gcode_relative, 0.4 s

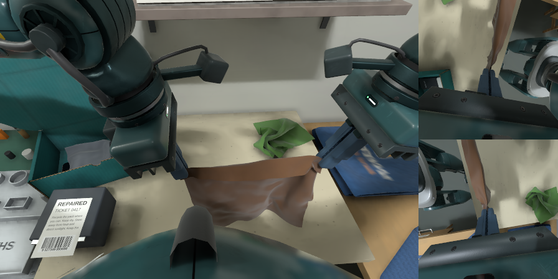R 285 -195 248, 0 24 -97, 100 2 1, 2. L 279 31 247, 1 -23 -97, -100 -3 0, 2. Base. Head -3 48. Camera 108 -4 498, 67 -4 -74, -5 -100 0

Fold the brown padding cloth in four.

T1 G91 G1 X-4.0 Y-0.7 Z6.6 A-0.1 B0.3 C-0.5 S1.8
T2 G91 G1 X-1.0 Y-0.1 Z7.1 A-0.2 B-0.3 C-0.9 S2.2
